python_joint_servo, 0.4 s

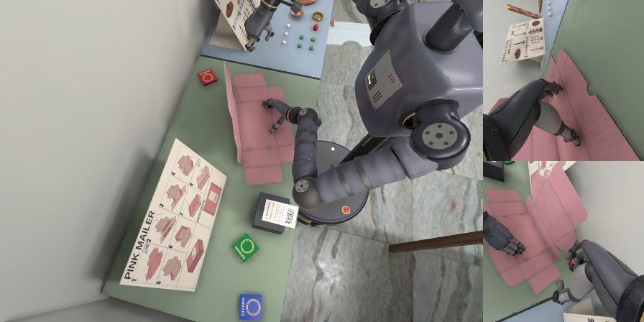R joints 49 76 -40 124 83 -77 10, 428 -297 249, -14 -10 -99, 82 54 -17, 30, tips 16 16 107, 16 78 108, 6 44 74, -10 40 66, -21 39 60. L joints 56 13 -108 107 0 -55 26, 382 -123 14, 59 0 -81, -5 100 -4, 96, tips 15 13 123, 21 -106 124, 4 -106 125, -12 -107 122, -28 -104 102. Torso joints 694. Base. Camera 546 470 973, -3 -38 -92, -100 6 1
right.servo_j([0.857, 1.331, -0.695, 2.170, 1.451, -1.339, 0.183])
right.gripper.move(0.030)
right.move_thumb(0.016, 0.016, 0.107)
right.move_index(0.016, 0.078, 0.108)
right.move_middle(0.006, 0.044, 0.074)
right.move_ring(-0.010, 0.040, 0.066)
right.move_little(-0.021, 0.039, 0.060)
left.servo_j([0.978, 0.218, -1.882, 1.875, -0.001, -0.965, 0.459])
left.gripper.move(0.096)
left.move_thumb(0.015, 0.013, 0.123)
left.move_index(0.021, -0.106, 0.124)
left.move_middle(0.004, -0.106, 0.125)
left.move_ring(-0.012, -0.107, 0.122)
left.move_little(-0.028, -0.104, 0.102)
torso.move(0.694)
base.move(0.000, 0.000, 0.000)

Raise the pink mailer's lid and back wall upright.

right.servo_j([0.786, 1.358, -0.720, 2.278, 1.327, -1.246, 0.346])
right.move_index(0.016, 0.079, 0.108)
right.move_middle(0.006, 0.044, 0.075)
right.move_ring(-0.010, 0.040, 0.065)
left.servo_j([0.996, 0.213, -1.894, 1.872, 0.045, -0.979, 0.449])
left.gripper.move(0.079)
left.move_thumb(0.030, -0.004, 0.127)
left.move_index(0.030, -0.091, 0.128)
torso.move(0.693)
